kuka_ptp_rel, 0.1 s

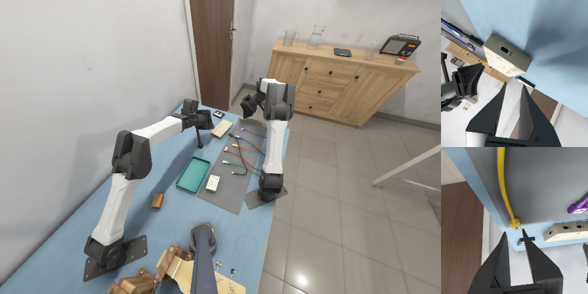R joints -25 43 68 56 54 -69, 532 -443 31, 41 46 -78, -75 66 -1, 26. L joints 45 55 56 13 76 14, 492 -199 53, 40 -73 -55, 70 63 -34, 26. Camera -90 -28 637, 58 -23 -78, -37 -93 0

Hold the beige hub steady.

R: PTP_REL {A1 0.23, A2 0.09, A3 0.42, A4 -0.76, A5 0.01, A6 0.13}
